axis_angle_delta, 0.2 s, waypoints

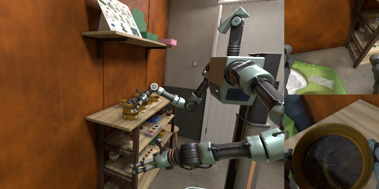R 659 -127 82, 64 50 -59, 59 -80 -4, 122, tips 0 -72 147, 12 67 148, -12 67 147. L 479 376 -2, 73 -43 -53, -52 -85 -3, 126, tips 0 75 145, 12 -74 147, -12 -74 147. Base. Camera 412 1005 449, 14 -96 -22, -99 -15 4

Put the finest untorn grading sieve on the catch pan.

right position: 0.0 0.0 -0.4; rotation: 0.68 -0.69 -0.24 0.1; gripper: 10.7; thumb: 0.0 1.1 0.3; index: 0.0 -1.1 0.3; middle: 0.0 -1.3 0.3
left rotation: 0.61 -0.79 -0.01 0.1
base: 0.0 0.0 0.0
